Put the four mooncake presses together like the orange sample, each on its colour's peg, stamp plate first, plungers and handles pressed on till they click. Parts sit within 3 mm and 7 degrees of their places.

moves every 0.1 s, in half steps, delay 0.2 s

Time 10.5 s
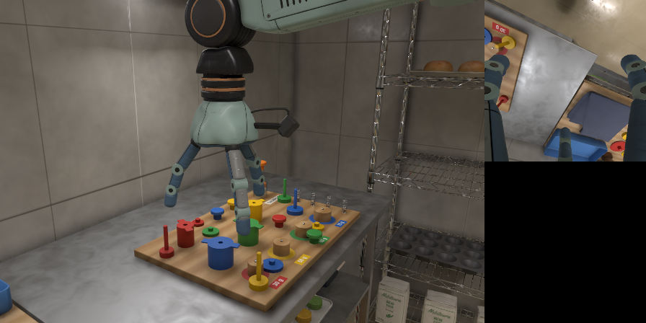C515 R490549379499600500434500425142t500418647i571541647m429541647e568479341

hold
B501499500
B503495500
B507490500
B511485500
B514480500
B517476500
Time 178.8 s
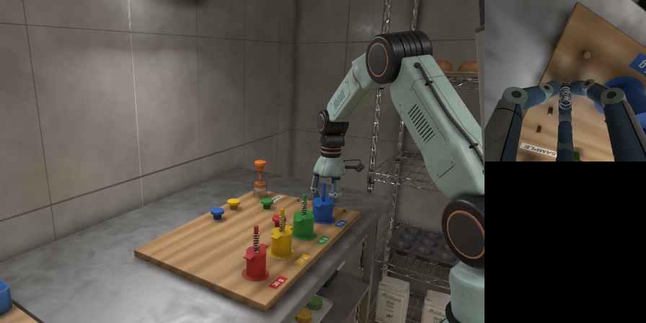C515 R564607528500600500439500421014t500485646i513508647m488507647e579498455

Rt500504498i494496497m505498497
Rt500509497i490494495m508496495
R500494500t500507497i491495495m507496496
R500480500i492495496
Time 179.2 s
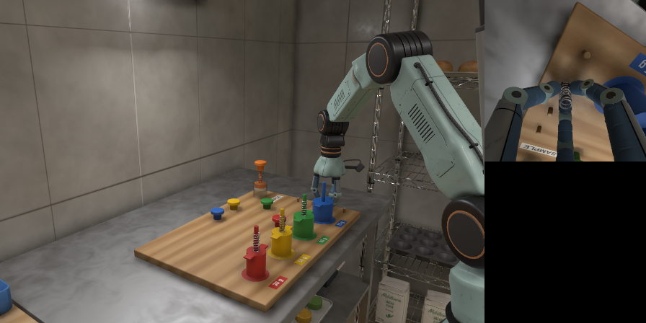C515 R564607528500600500439500421011t500486646i512507647m490506646e579498455

R500458498
R499432496
R494410489500502500500i493494496
R488404476500504500500
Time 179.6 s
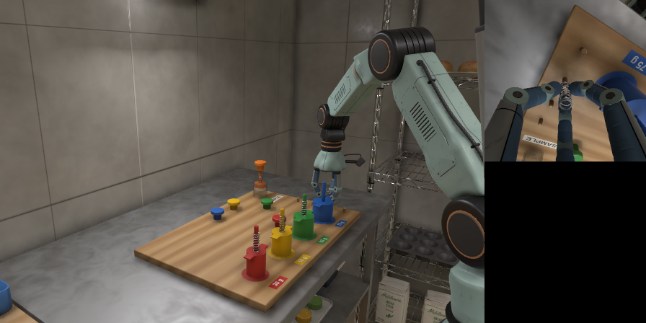C515 R564598528500600500439500421011t500486646i512508646m490506646e580495452

R481408458500504500500
R474416441500504500500t500507497i491493495m508495496
R471438434498504498500t500508497i490493494m509495495
R470464430498504498500i489492494
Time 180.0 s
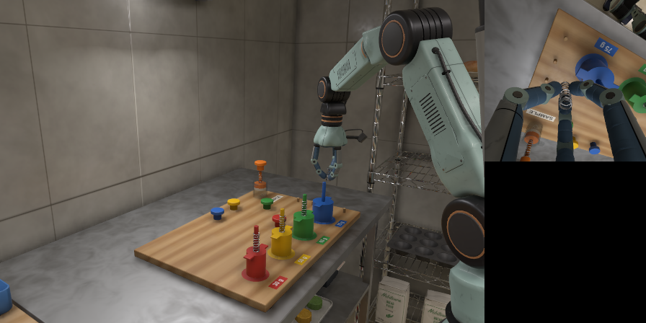C515 R561580521500600501437500423011t500486646i512507646m490506646e581488443

R477494447t500508496
R488516474
R495522493t500507497i492493495m508496496
Rt500506498i493494496m506497497
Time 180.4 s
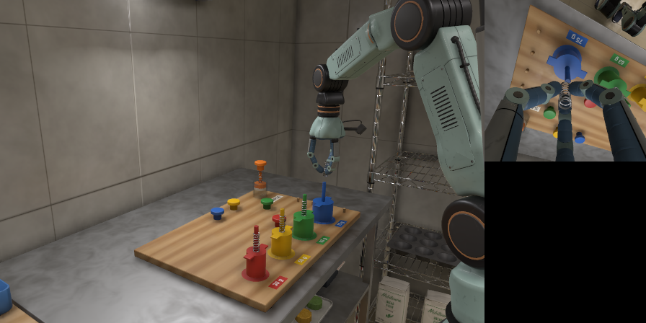C515 R556574508501600500435501424010t500486646i511507646m490505646e581482431

hold
Rt500506497
hold
R500502500
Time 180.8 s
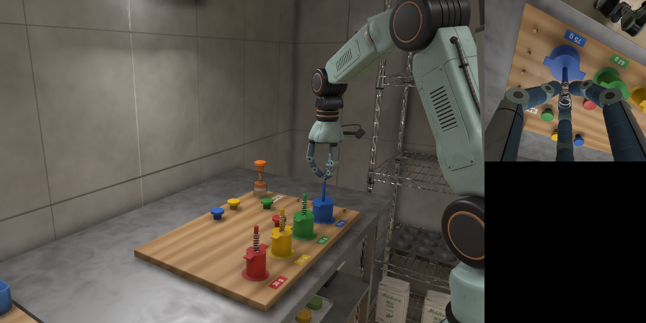C515 R556576508501600500435500424011t500486647i512507646m490505646e581482431

R500504500
R500506500
R500508500
R500508500
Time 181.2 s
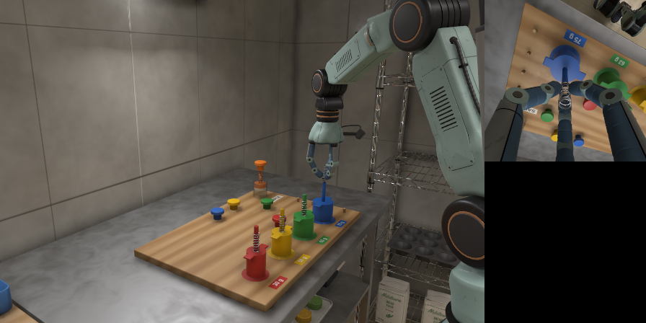C515 R556577508501600500435500424011t500486646i512507646m490505646e581482431

R498508500
R498508500
R500508500
R500506500
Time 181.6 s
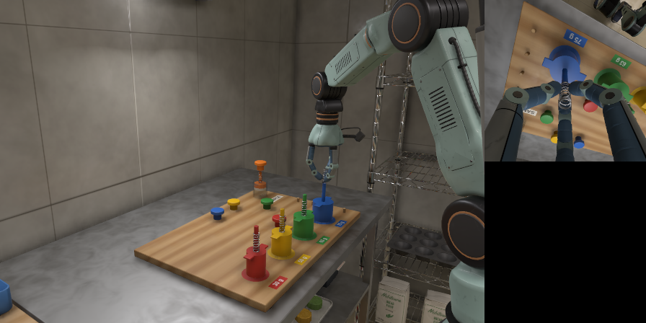C515 R555579508501600500435500424011t500486646i512507646m490505646e581482432

hold
hold
hold
R502510500
R502522500
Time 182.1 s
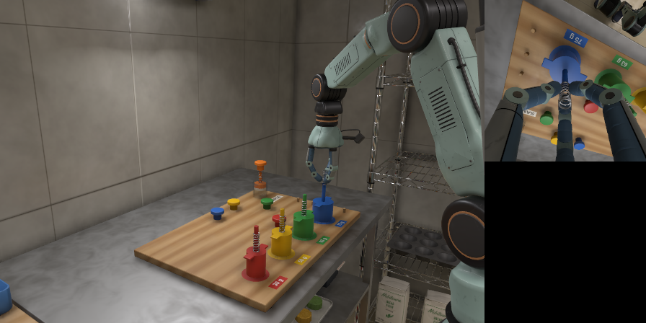C515 R555580508500600500435500424011t500486646i512507646m490505646e580483432

R500534500
R498540500
R500542500
R500538500t500507497i493493496m505497498
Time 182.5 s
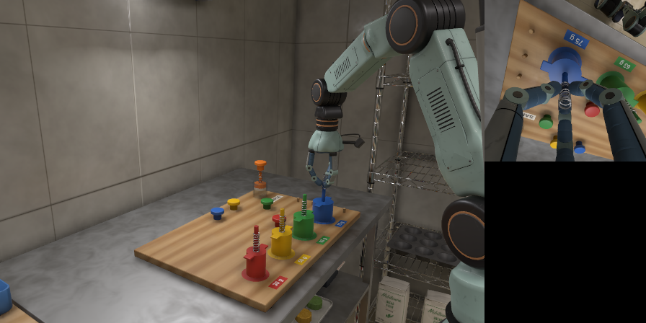C515 R556584508501600500435500424011t500486646i512507646m490505646e580483434

R500528500
R500516500
hold
hold
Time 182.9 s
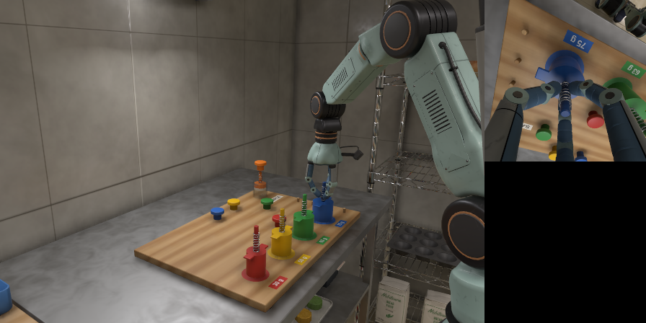C515 R555592508501600500435500424011t500486646i512507647m489505647e579485437

R500502500t500505498i494495497m504498498
Rt500502499i498498499m502499499
Rt500499500i501501500m499501500
Rt500497500i503502500m497502500
Rt500495500i504502500m495503500
Rt500482500i515508500m484510500
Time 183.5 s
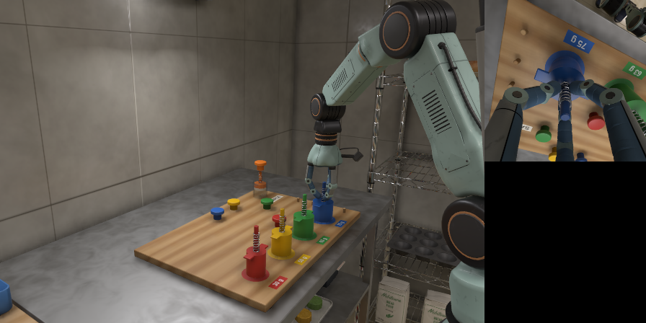C515 R555593508501600500435500424013t500485647i513508647m489506647e579485437

Rt500483500i515509500m484510500
Rt500488500i512507500
hold
hold
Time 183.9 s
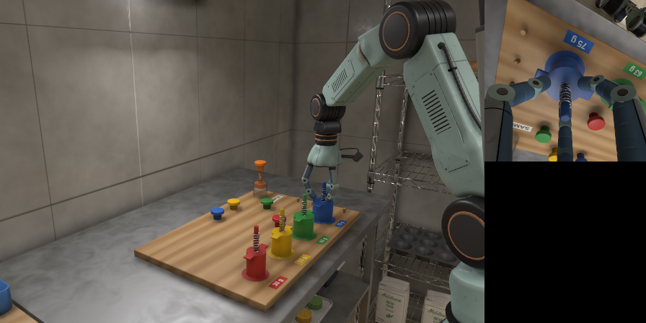C515 R555593508501600500435500424044t500468647i525515647m475514647e578485437

hold
hold
R500496500
R500488500
R500476500
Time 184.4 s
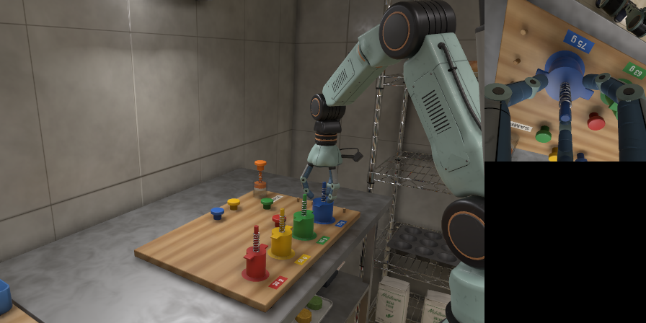C515 R555593508501600500435500424051t500467647i529517647m471517647e578485437

R500452500
R498434498
R489432496500502502500
R474442490
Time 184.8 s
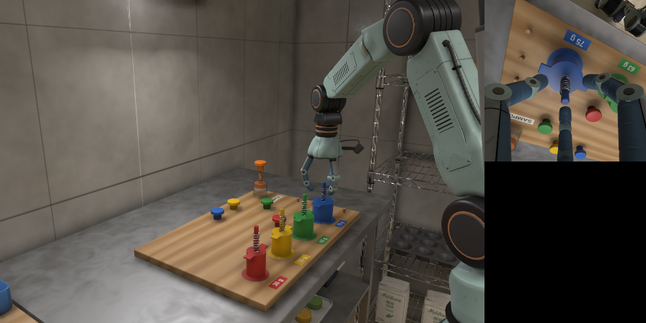C515 R555583508500600500435500424051t500467647i529517647m471517647e580483433

R446466482500504500500
R423490474500506498500
R414514469500506500500
R414532469500506500500
